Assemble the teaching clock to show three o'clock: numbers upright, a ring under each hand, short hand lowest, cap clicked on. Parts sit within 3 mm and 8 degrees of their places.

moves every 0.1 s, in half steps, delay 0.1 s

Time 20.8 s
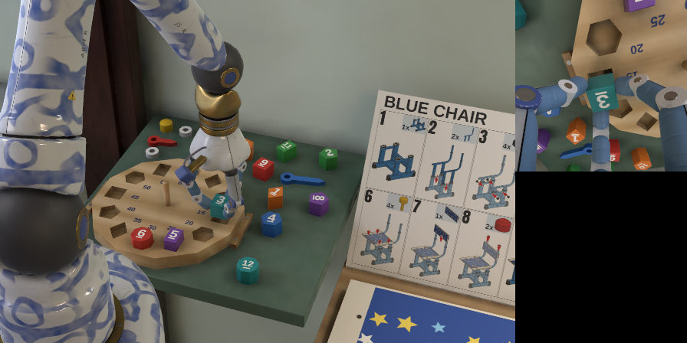C538 R484721513500600500456500590029t500476646i520511646m482510646e445593483

R500506500e492508510
R500510502498498499500e495510514
R500514502e502508510
R502514500500500500500e506508509
R500512498t500503499i496497499m503497499
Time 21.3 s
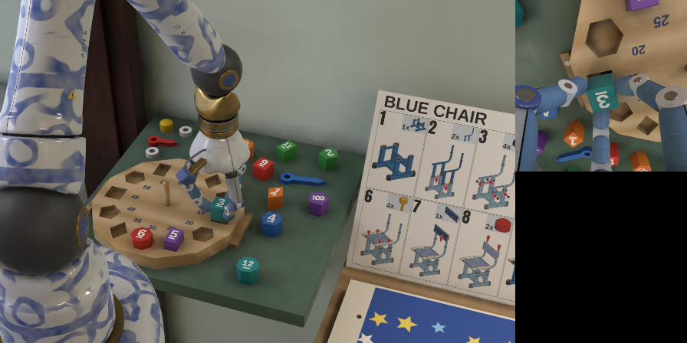C538 R484723513500600499455501589029t500476646i520511646m482510646e445594485

R500510498t500501500i499499500m501499500
R500506500t500499500i501500500m499500500
R500504500t500499500i501501500m499501500
Rt500498500i502501500m498501500
Rt500498500i502501500m498502500
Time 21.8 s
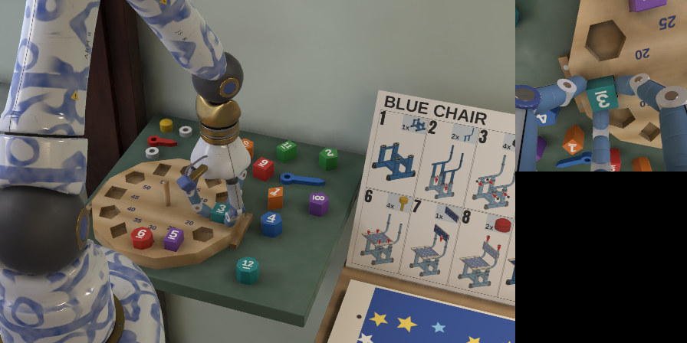C538 R484725513500600500455500589031t500475646i521512647m481511647e446595486

Rt500496500i504502500m496502500
Rt500497500i504502500m495503500
R500500500i503502500
R500498500m497502500
R500488500
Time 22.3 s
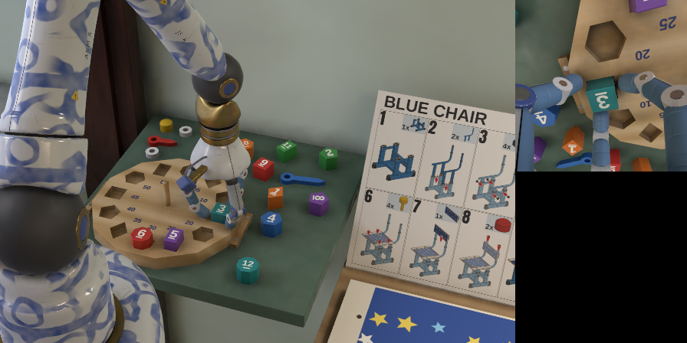C538 R484725513500600500455500589041t500471646i525514647m476514647e446595486

R500476500t500502500i498499500m501500500
R502470501t500503499i495497498m505497498
R507472504t500502500i498499500m502499500
R525484518500504500500
R545496532500508500500
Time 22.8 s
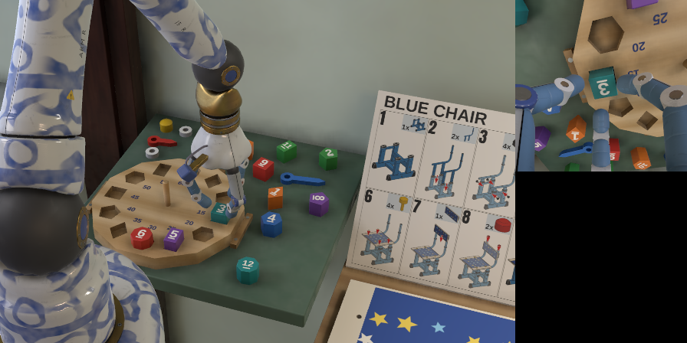C538 R484720514500600500455500589036t500473646i522513646m478513646e444593483

R567500547500512500500
R580500556502514500500
R573504552502512500500
R558510541502510500500
R533516525e516530523
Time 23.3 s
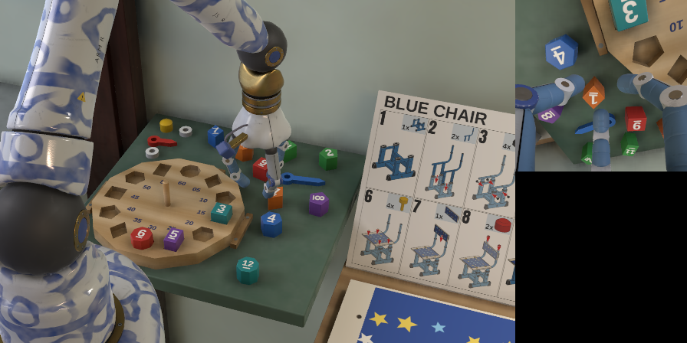C538 R501719526500600500464500593038t500473646i524513647m477513647e452602492

R515518511
hold
R502502500
R500500498500502500500
hold
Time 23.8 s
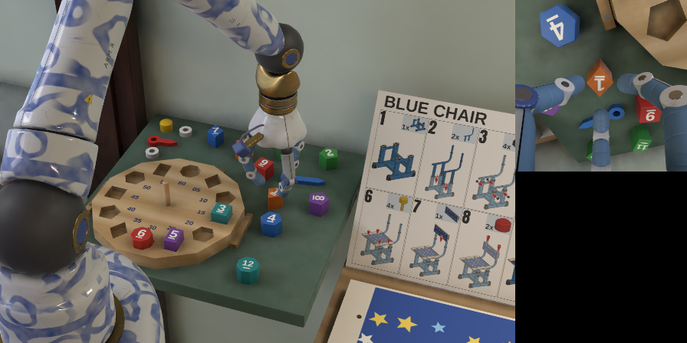C538 R506723529500600500466500594038t500473646i524513647m477513647e455606495

hold
R502508500
R502516500
R502522500
R502524500t500502500i497499500m502499500
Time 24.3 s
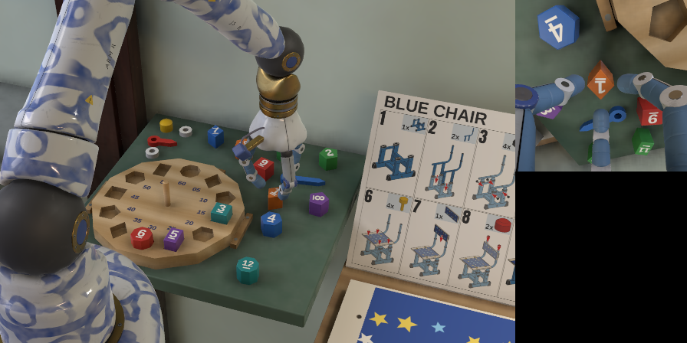C538 R506724529500600500467500594038t500473646i524513647m477513647e455607496

R500518500t500504500i495497500m504498500
R500512500t500504500
R500506500t500504500i495497500m504497500
R500502500t500504500i495497500m504497500
Rt500505500i495497500m504497500
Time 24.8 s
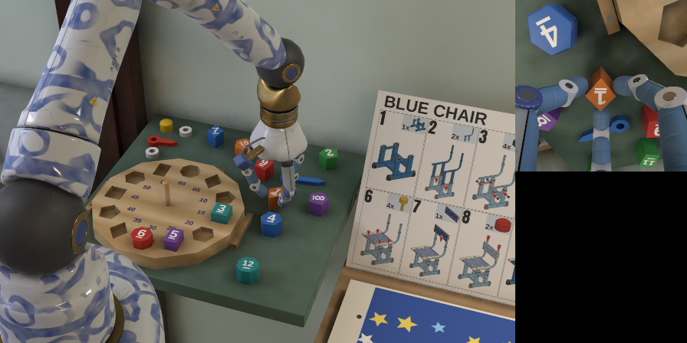C538 R507729529500600500467500594029t500477646i519511647m480512647e457610497

Rt500502499i496498498m504498498
Rt500504498i494497496m506497497
hold
R500498500
R500484500500498500500i495497498
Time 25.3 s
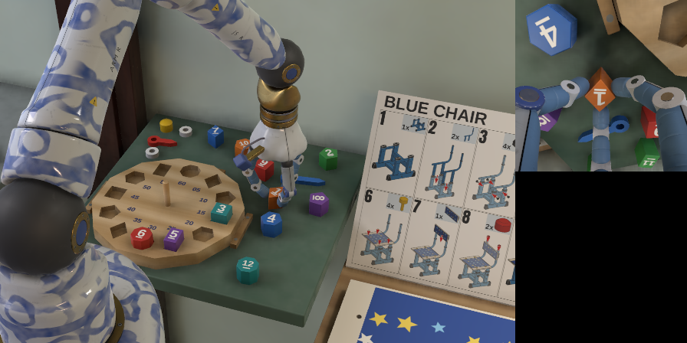C538 R506729529500600500467500594026t500478646i517510646m481511647e457610497

R496470501
R479460505500492500500
R456456515500482500500
R428470524500470500500
R406488529500462500500e449480492
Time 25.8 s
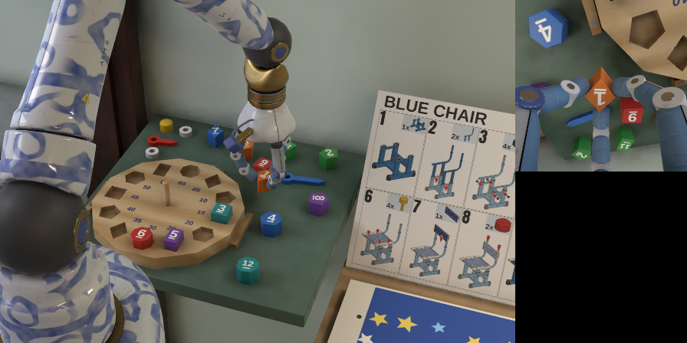C538 R500720531500600500458500591026t500478646i518510646m481511647e452604494

R407496531500462500500e452486497
R420500528500468500500e464490497
R449506517500480502500e480498501
R473510507500490502500
R490508502
